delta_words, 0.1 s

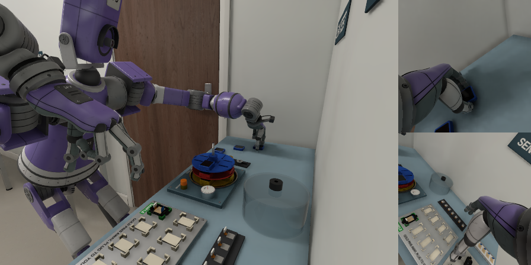R -159 159 307, 0 100 0, 99 0 -15, 96, tips 15 -12 123, 24 105 124, 6 106 125, -10 40 67. L 277 377 930, 1 100 0, -48 0 -88, 36, tips 15 -19 125, 24 -71 126, 7 -71 126, -10 -40 66. Base. Camera 1193, -1 31 95, 100 2 0

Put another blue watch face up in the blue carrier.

R right 0t500500500i499500500m500500500r500500500 L right 0 close 16t500499500i500502500m500501500r500500500 B500500500
